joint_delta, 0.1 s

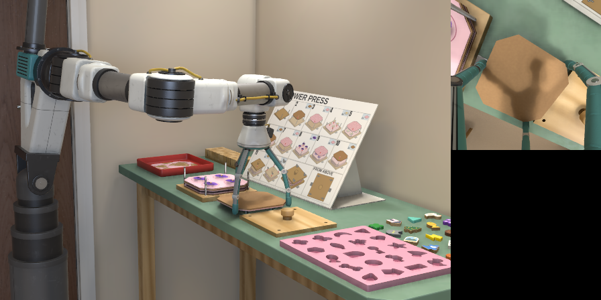R joints 88 81 -85 104 -93 87 -66, 463 -408 18, 0 0 -100, 0 -100 0, 167, tips 0 -91 200, 77 45 200, -78 45 200. Torso joints 258. Base. Camera -489 -1997 518, 47 86 -19, 88 -48 0

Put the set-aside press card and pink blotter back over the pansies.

R502500502501501504501485t500505502i495496502m507496502 B500500500
